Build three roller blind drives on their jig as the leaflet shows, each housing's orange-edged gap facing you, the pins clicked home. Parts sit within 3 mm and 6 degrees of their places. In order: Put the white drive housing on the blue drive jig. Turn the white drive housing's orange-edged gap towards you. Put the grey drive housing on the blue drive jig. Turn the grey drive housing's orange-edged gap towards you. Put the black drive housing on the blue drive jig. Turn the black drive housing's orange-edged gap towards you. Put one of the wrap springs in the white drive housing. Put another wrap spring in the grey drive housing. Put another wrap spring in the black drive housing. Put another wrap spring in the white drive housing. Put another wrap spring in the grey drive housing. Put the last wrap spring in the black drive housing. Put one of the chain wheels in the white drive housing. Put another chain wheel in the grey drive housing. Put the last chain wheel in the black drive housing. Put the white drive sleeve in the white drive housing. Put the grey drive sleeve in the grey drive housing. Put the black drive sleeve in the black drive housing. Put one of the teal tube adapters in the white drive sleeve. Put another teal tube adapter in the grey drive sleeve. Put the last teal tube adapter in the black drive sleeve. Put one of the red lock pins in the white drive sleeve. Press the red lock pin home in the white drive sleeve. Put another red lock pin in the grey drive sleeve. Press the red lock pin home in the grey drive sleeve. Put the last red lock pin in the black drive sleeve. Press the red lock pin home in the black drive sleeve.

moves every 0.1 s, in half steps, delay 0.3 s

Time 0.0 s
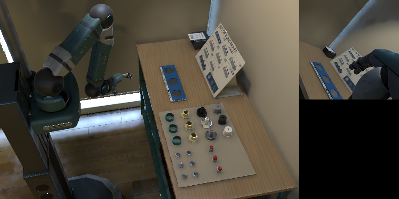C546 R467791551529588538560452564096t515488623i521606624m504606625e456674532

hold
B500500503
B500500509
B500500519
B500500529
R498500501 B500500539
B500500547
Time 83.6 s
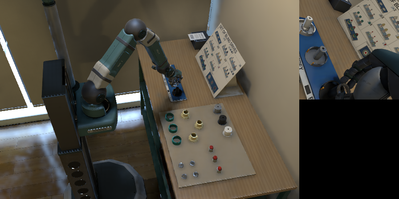C546 R541831601500600500574500567018t516529624i524561626m506564625e489704550

R498514555502494499500
R497514535502496499500
R499508516
hold
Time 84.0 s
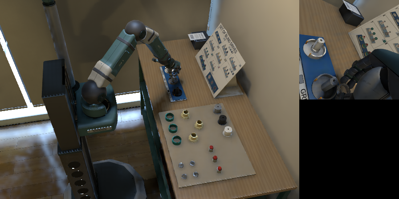C546 R541833621500600499567501574018t516529624i524561626m506564625e488711558

hold
hold
R498506501
R496512502
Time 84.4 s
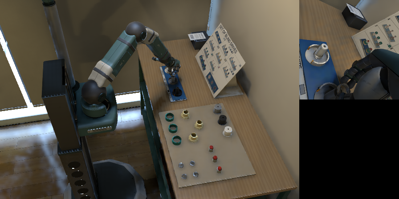C546 R541835624500600500566500575018t516529624i524561626m506564625e488713559

R498516501
R500520500
R500526500
R500532500
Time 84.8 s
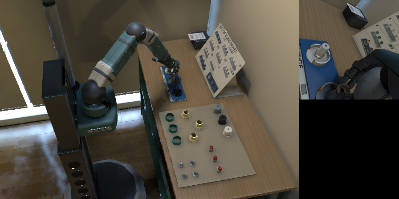C546 R540837624500600500566500575018t516529624i524561626m506564625e489714560

R500538500
R499536498
R499526498
R500514500
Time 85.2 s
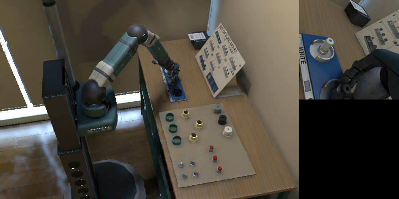C546 R540843624500600500566500575018t516529624i524561626m506564625e490719562

R500506500
hold
hold
R500498500t502508498i499495498m500496498
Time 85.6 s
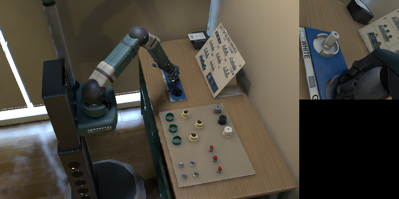C546 R540847624500600500566500575018t516529624i524561626m506564625e491722563

R500496500t501503500i500498500m500499500
R500490500t500499500i500501500m500501500
R500482500t499497500i500503500m500504500
R500458500t499495500i500505500m500505500
R500436496t499491500i500512500m500509500
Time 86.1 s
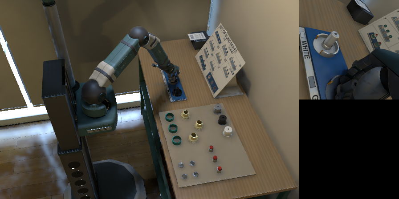C546 R540847624500600500566500575019t516528625i524562626m506564625e491721562

R501426479500502500500t500494500i500509500m500507500
R504432458498506501500t500497500m500504500
R508444429498510501500
R511458405500514500500
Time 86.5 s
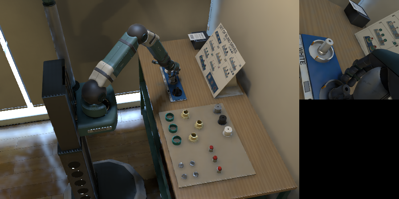C546 R540837623500600500566499575034t515522625i524571626m506571625e488712559

R512470394500516500500
R512478389498518501500
R511486387498518501500
R513490386498520501500
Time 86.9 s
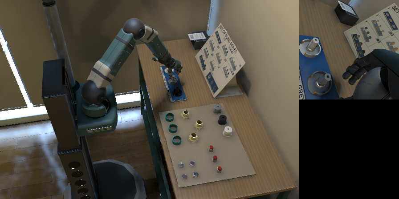C546 R542826608500600501572499569038t515520625i524574626m506573625e487700548

R515494386498522501500
R515494386500522500500
R515498386500522500500
R515498386498524501500
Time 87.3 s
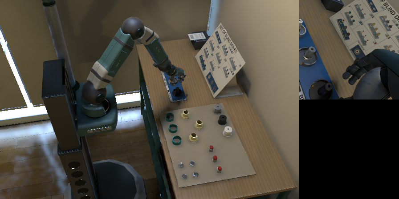C546 R544823585500600500581500559038t515520625i524574626m506573625e487694537

R514500384498524501500
R513500382498526501500
R514500384500526500500
R516500383500526500500
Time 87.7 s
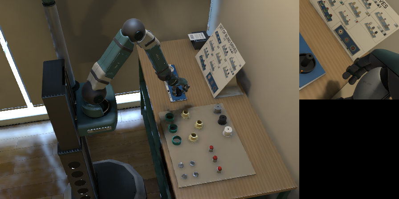C546 R546822562500600501590500544038t515520625i524574626m506573625e488690527

R516500383497526499500
R515502381498528501500
R515502381500528500500
R515502381500528500500
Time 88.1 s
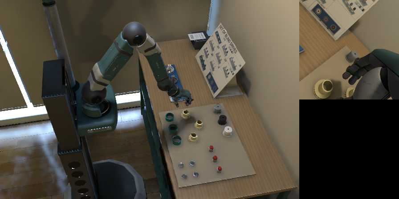C546 R549822539500600501596500526038t515520625i524574626m506573625e489688517

R513504382498528501500
R510508381498528501500
R510512381499528498500
R513514382499528498500
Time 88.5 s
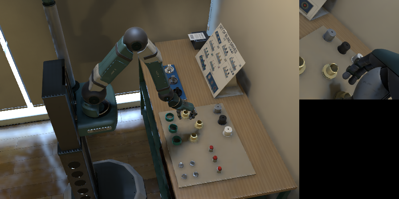C546 R551823516500600501600500506038t515520625i524574626m506573625e491688507

R513522382498528501500
R512528385498526501500
R510540390498524501500
R510550399499522498500
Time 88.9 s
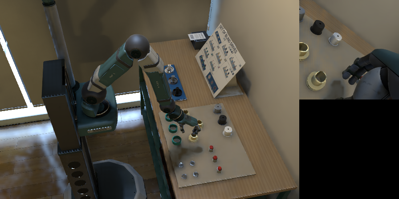C546 R554825493500600501599500486038t515520625i524574626m506573625e494691496

R508558420499516498500
R504558445497510499500
R500548469
R499534485
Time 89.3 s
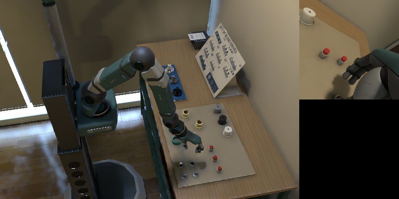C546 R556834473500600501595500470038t515520625i524574626m506573625e500699485

R499518494500502500500
hold
hold
hold
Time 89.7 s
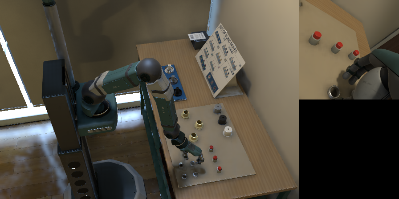C546 R556843467500600500594500467038t515520625i524574626m506573625e504706481

R504516504500498500500t500507500i499494500m500495500
R507532510
R506534508500498500500t500506500i500494500m500495500
R501524502t500505500i500494500m500495500
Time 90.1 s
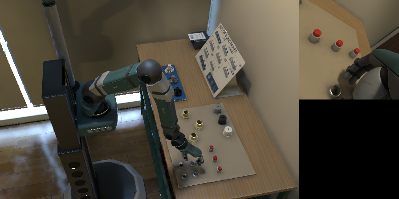C546 R556844467500600500594500467036t515522625i524572626m506572625e505707481

R500510500t500505500i500494500m500495500
Rt500505500i500494500m500495500
Rt500500499i500499500m500494500
Rt500504499i500497499m500498499
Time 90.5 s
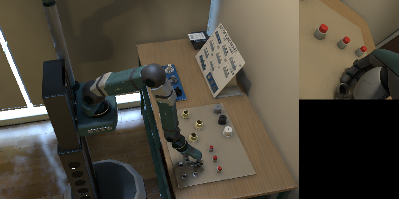C546 R557850468500600500595500468021t515529625i524565626m506566626e508711481

Rt501509497i499495498m500497498
Rt501512497
Rt501509498
hold
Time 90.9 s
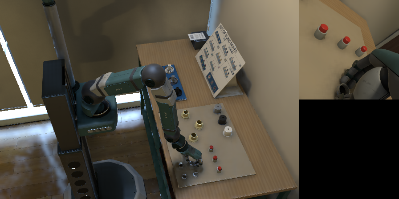C546 R557849468500600500595500468020t515528625i524563626m507564625e508711481

R500492500t500508498
R500480500
R498462510500498500500
R497448526500494500500
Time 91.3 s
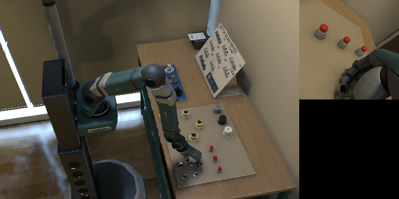C546 R557849468500600500595500468019t515530624i524563626m507564625e508711481

R494442556500488500500
R492446584500482500500
R492458602500476500500t501509498
R492470611500474500500t501510498i499495499m500496499
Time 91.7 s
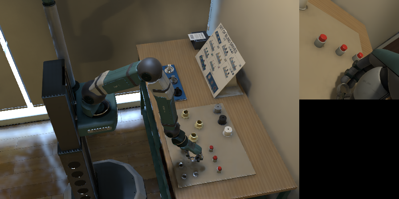C546 R557839474500600500596500472019t515530624i524563625m507564625e503702486

R491478614501474502500t501511497m500495498
R490484616501472502500
R490490619500472500500i499494498
R490492621502472499500
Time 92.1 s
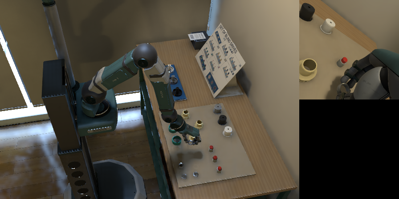C546 R555832495500600500599500489019t515530624i524563626m507565625e499695498

R490496621503472501500
R490498621501472502500
R490500621500472500500
R489500622502472499500
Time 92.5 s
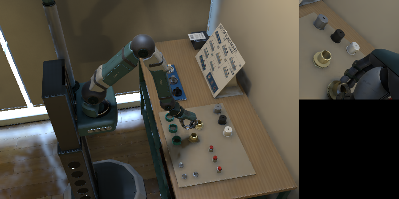C546 R553830518500600500600500510018t515530624i524562625m507564625e497694510

R489500622502472499500
R489502622500472500500
R488502620501474502500
R489502622503474501500
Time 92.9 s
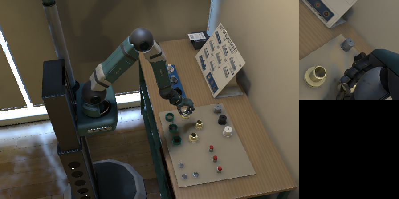C546 R551830542500600500596500530018t515530624i524562625m507564625e496694521

R488502620502476499500
R488504620502476499500
R488506620502478499500
R488508615500478500500t502510497m499495498
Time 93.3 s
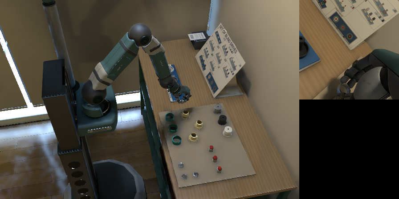C546 R549830566500600499588500547018t515530624i524562625m507564625e494697533

R488510602500482500500
R490512583500486500500
R493514557502492499500
R495514536502494499500
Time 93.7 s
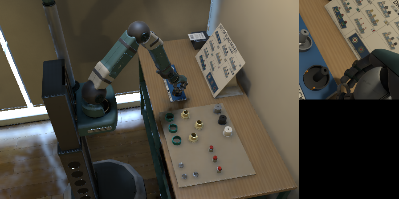C546 R547832588500600499580500560018t516530624i524562625m506564625e492702543

R495508518
hold
R498500501
hold
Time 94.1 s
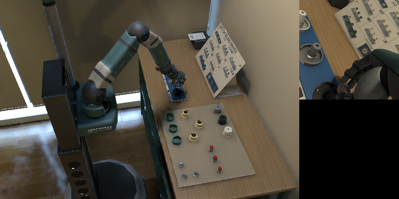C546 R546835597500600500577500564018t516530624i524562625m506564625e492705548

hold
R500506500
R500512500
R500516500
R500520500
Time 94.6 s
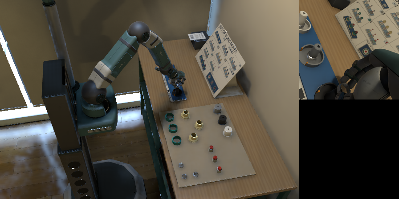C546 R546835597500600500577500564018t516530624i524562625m506564625e492706548

R499526498
R500534500
R500538500
R500536500
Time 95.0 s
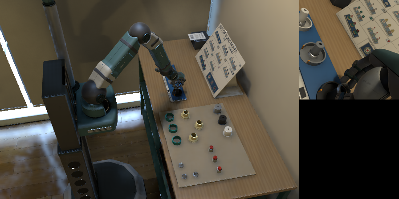C546 R545839597500600500577500564018t516530624i524562625m506564625e494709549

R499526498t500509498i499496499m500496499
R500514500
R500506500
hold
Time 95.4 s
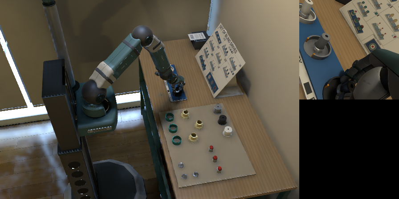C546 R545846597500600500577500564018t516530624i524562625m506564625e497714552

hold
hold
R500498500t500504499i500497499m500498499
R500496500t500500499i500499500m500499500
